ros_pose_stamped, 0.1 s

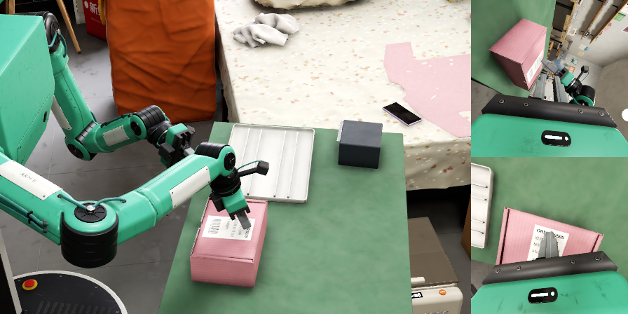R 662 -100 100, 29 12 -95, 39 -92 0, 0. L 542 20 152, 76 -61 -22, 27 -1 96, 16. Base. Camera 843 -1444 1290, -12 80 -59, 99 13 -2
right_pose: {position: {x: 0.6619, y: -0.1002, z: 0.1000}, orientation: {x: -0.967, y: -0.196, z: -0.158, w: 0.030}}
right_gripper: {position: 0.0000}
left_pose: {position: {x: 0.5419, y: 0.0201, z: 0.1519}, orientation: {x: 0.675, y: 0.394, z: 0.225, w: 0.582}}
left_gripper: {position: 0.0161}
base: {forward: 0.0000, left: 0.0000, turn_left: 0.000}

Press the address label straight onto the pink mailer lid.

right_pose: {position: {x: 0.6369, y: -0.0989, z: 0.1020}, orientation: {x: -0.967, y: -0.196, z: -0.159, w: 0.031}}
left_pose: {position: {x: 0.5412, y: 0.0397, z: 0.1645}, orientation: {x: 0.680, y: 0.408, z: 0.209, w: 0.572}}
base: {forward: -0.0001, left: 0.0000, turn_left: 0.000}
